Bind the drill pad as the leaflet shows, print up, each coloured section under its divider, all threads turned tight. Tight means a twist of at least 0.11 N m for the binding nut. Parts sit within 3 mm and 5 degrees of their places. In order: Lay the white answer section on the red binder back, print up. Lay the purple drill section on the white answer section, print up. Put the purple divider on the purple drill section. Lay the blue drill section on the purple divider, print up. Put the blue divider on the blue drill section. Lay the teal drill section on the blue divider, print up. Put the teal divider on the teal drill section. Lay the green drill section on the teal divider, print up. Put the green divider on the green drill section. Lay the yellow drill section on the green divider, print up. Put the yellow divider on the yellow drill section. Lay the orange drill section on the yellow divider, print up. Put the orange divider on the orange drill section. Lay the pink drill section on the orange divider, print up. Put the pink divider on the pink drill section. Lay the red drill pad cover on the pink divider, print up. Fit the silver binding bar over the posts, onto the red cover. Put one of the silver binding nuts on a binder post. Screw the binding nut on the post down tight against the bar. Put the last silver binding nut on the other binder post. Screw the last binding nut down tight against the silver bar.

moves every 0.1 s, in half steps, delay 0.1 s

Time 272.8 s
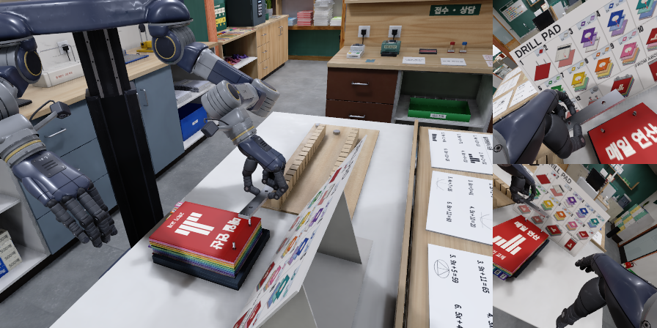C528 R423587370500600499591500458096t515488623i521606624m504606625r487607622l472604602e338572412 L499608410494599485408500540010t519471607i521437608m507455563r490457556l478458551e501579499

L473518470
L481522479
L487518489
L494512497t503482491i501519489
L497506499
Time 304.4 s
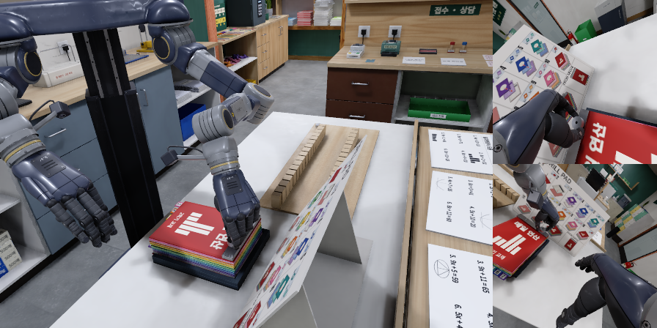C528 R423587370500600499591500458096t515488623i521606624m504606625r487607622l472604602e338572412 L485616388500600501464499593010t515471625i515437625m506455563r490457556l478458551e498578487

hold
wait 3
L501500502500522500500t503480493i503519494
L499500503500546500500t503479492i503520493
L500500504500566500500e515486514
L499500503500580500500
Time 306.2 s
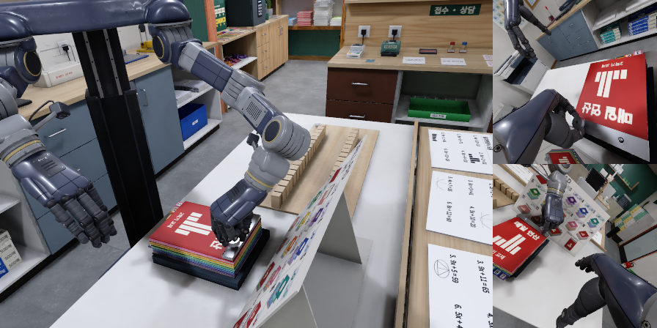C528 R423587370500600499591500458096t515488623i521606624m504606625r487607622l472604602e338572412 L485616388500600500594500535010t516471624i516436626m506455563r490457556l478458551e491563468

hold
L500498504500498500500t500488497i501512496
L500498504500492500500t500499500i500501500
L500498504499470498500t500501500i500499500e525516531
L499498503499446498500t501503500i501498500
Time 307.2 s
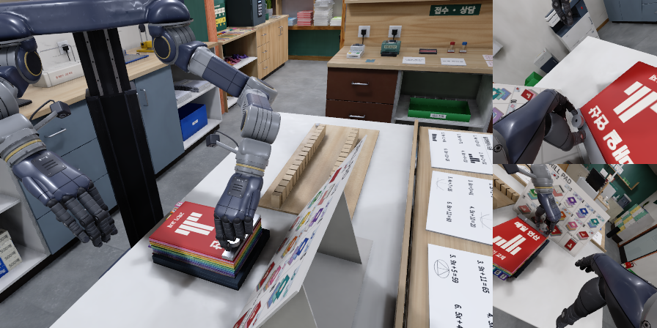C528 R423587370500600499591500458096t515488623i521606624m504606625r487607622l472604602e338572412 L485616389500600501531499595018t516476624i515430625m506456567r490459559l478460554e499577489

L497498499500406500500i500501500m500500506
L498498501500404500500m500500505r500500502l500500503
L498498501500400500500i500501500m500500502r500500502l500500502
L498500501500396500500m500500501r500500502
L498500501502390499500m500500501r500500502
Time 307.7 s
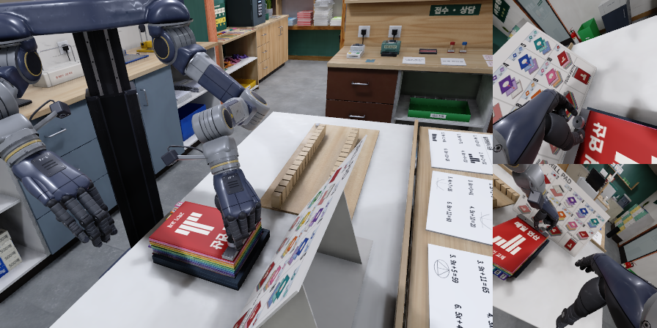C528 R423587370500600499591500458096t515488623i521606624m504606625r487607622l472604602e338572412 L485615389499600500443500582017t515476624i515430625m506457573r490459564l478460558e492583485

L499500503502388499500r500500502l501500501
L499498503502386499500e445466410
L499498503503386501500l501501501
L498498504502392499500r500501501e431448411
L496500505502400499500
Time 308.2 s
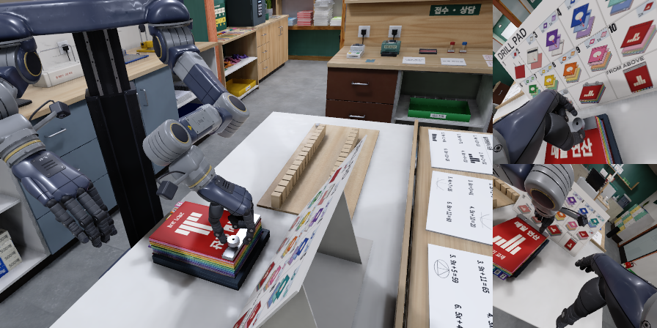C528 R423587370500600499591500458096t515488623i521606624m504606625r487607622l472604602e338572412 L485616388500600499400500493017t515476624i515430625m506457574r490460566l479461560e477575463

L496496505502430499500
hold
L499498505501494502500
hold
Lt500498500i500501500
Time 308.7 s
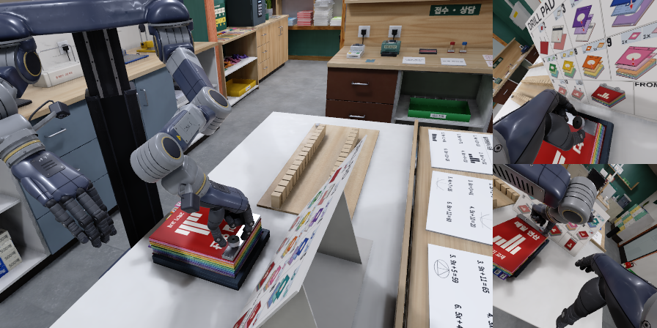C528 R423587370500600499591500458096t515488623i521606624m504606625r487607622l472604602e338572412 L485615389500600500407500462017t515476624i515430625m506457574r490460566l479461560e470570456

Lt500495500i500505500
hold
Lt500495500i500505500
Lt500501500i500505500
Lt500496499i500505499
Lt501488496i501511496m500500498r500500498l500500498
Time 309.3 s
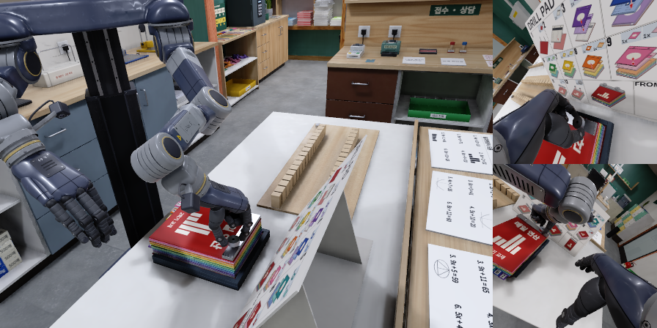C528 R423587370500600499591500458096t515488623i521606624m504606625r487607622l472604602e338572412 L485615389500600500407500462011t515472625i515436626m506457574r490460566l479461560e470570456

Lt502480494i503517494m500500497r500500497
Lt502479494i503518494m500500497r500500497l501500497
L501498502499518498500t502480494m500500497r500500497
L501498502499542498500m500500497r500500497l501499497
L504498502500570500500m500500497r500500497
L504500502500592500500m500500497r500500497l500500498e566538568
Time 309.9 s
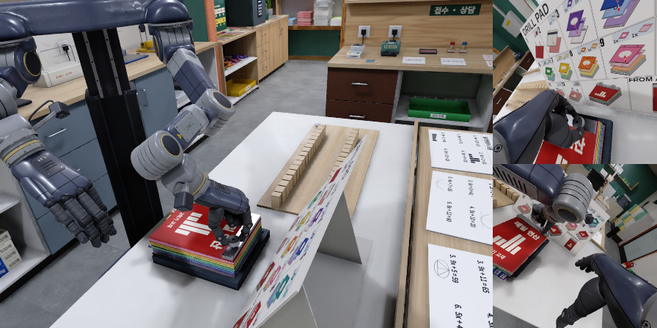C528 R423587370500600499591499458096t515488623i521606624m504606625r487607622l472604602e338572412 L485616389500600500401500483009t515470624i515436625m506456569r490460561l479461556e476575462

L502500503500604500500m500500497r500499497l500500498
L502500503500608500500
L501500502500608500500m500500497r500499498l500499498e557518580
L499500503500608500500
L499500503498604501500
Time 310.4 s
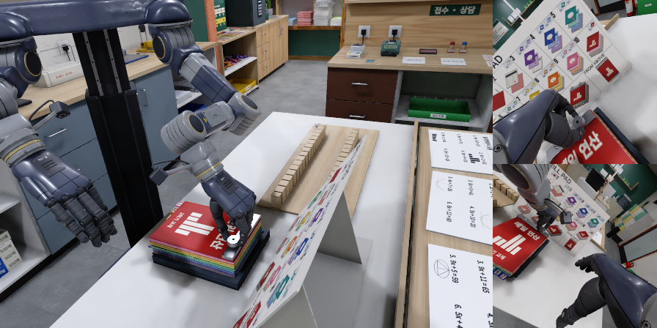C528 R423587370500600499591499458096t515488623i521606624m504606625r487607622l472604602e338572412 L485616389500600501431500572009t516471624i515436625m507456565r490459558l479460553e492582483

L499500503498600501500t500481494m500499499r500499499l500499499e536494549
L499500503500598500500
L499500503501594502500i504520493m500499499l500499499
L499500503499590503500r499499499e514472492
L499500503499590503500
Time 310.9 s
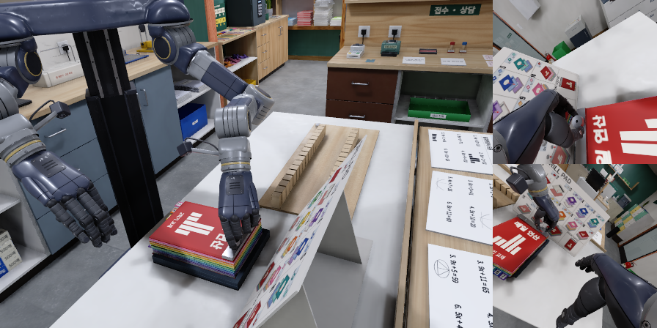C528 R423587370500600499591500458096t515488623i521606624m504606625r487607622l472604602e338572412 L485616389501600501515499599009t515469624i516435626m507455563r490458557l478459551e499578490

L499500503501592502500
L498500504501594502500
L498500504501592502500
L498498504501566502500
L498498504500528500500
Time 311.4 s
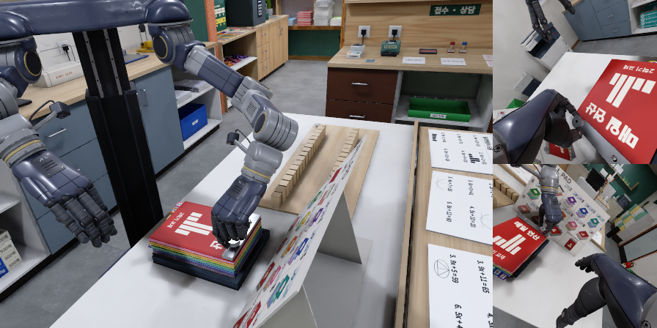C528 R423587370500600499591500458096t515488623i521606624m504606625r487607622l472604602e338572412 L485616388500600500583500555009t514469624i517435626m507455563r490458556l478459551e495568474

L499498505500506500500
hold
L499498503500500500500t504482494i501520493r500499500
hold
hold
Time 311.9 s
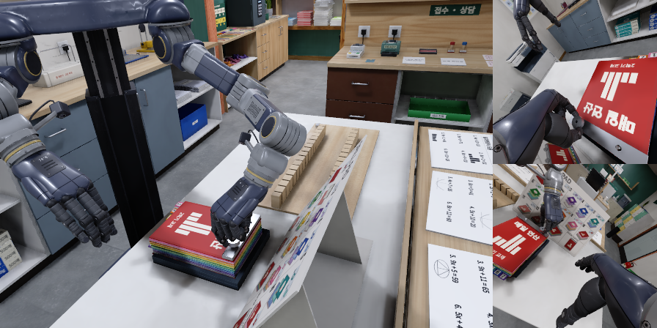C528 R423587370500600499591500458096t515488623i521606624m504606625r487607622l472604602e338572412 L485616389500600500587500549009t513470624i515435625m507455563r490457556l478459551e494567473

L499498503
hold
L499498503500498500500t502491497i501510497
L498498504500496500500t499500500i500501500
L498498504500482500500t500501500i500498500
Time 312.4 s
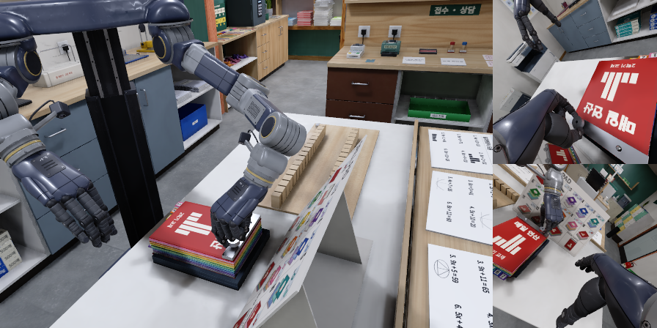C528 R423587370500600499591500458096t515488623i521606624m504606625r487607622l472604602e338572412 L485616389500600500586500551011t514471624i515435625m507455563r490457556l478459551e494568474

L499500503500460500500t500502500i500497500
L502500503500436500500t501503500i500497500
L499500503500416500500i500498500
L497498502500406500500i500499500e484566549
L496498500498402501500e456580528
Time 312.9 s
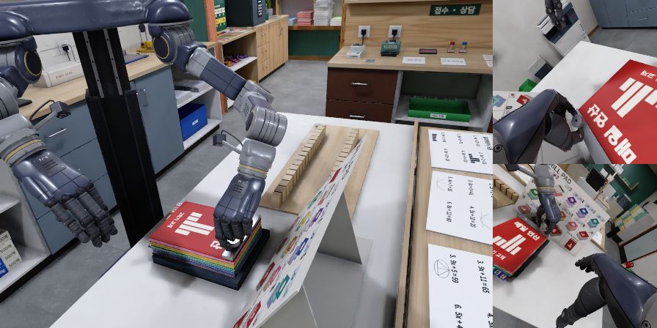C528 R423587370500600499591500458096t515488623i521606624m504606625r487607622l472604602e338572412 L485616389500600501540499592016t514474624i515431626m507455563r490457556l478459551e496579487

L498498501500400500500t500501500m500501503r500501502l500501501
L498498501500398500500t501501500m500501507r500500504l501503503
L498498501500396500500m500502507r500501504l501502505
L498500501502394499500m500500503r500503504l500501503
L500500500502390499500m500500502r500502504l500500502
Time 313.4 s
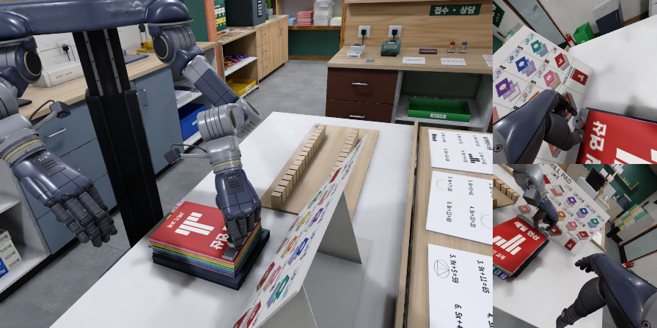C528 R423587370500600499591500458096t515488623i521606624m504606625r487607622l472604602e338572412 L485616389499600500448500585016t515475624i515430626m507457569r490459561l479461555e486589485

L499500503502390499500m500500502r500501505l500500502
L499500503502390499500r500499503e452468419
L499498503502390499500m500500502r500500502l501500502
L498498504502390499500m499500502r500500501l501500502
L495500503503400501500m499500502
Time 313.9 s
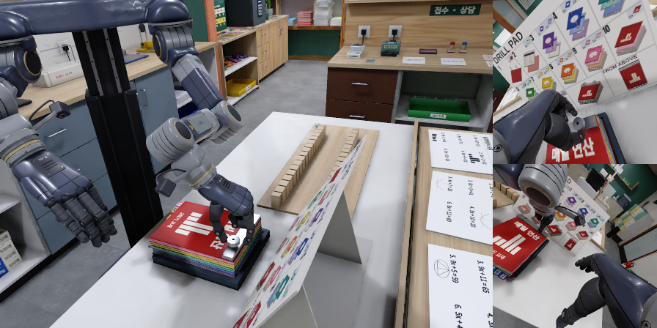C528 R423587370500600499591500458096t515488623i521606624m504606625r487607622l472604602e338572412 L486616389499600499400499500017t514476624i515430626m507457572r490460566l479461558e472582465

L495498503503410501500m500499502
L496498505502438499500l500500501
hold
L500498504500496500500
hold
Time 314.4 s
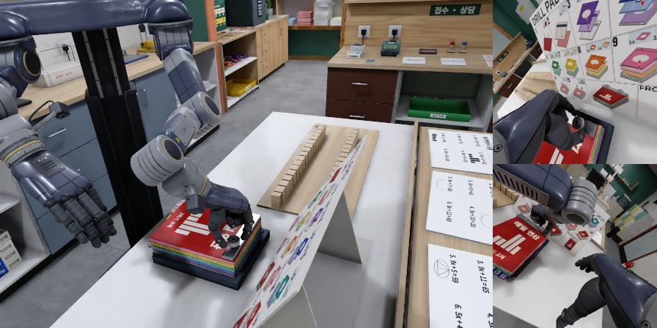C528 R423587370500600499591500458096t515488623i521606624m504606625r487607622l472604602e338572412 L485616389500600500410500456017t515476624i515430626m507456574r490460566l479461559e464572455

Lt500499500i500503500
L499500503t500496500i500506500
Li500506500
Lt500496500i500506500
Lt501501500i501506500
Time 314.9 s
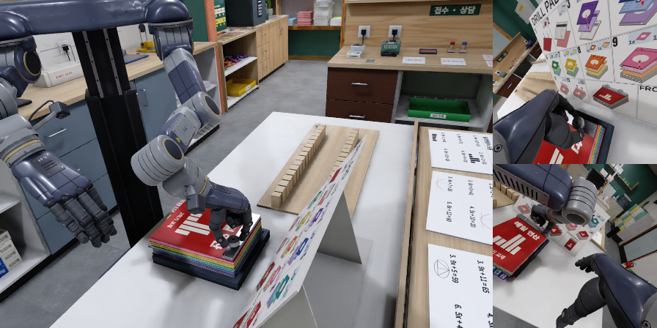C528 R423587370500600499591500458096t515488623i521606624m504606625r487607622l472604602e338572412 L485616389500600500410500456012t515473624i515436626m507456574r490460566l479461559e464572455

Lt501495499i501507498
Lt501486496i502513495m500500497r500500497l500499498
Lt502478493i503519492l501500497
Lm500500497r500500497l501499497
L499498503500518500500t502480494m500500497r500500497l501499498
L499496503500542500500i503519493m500500497r500500497l501500498e531528528
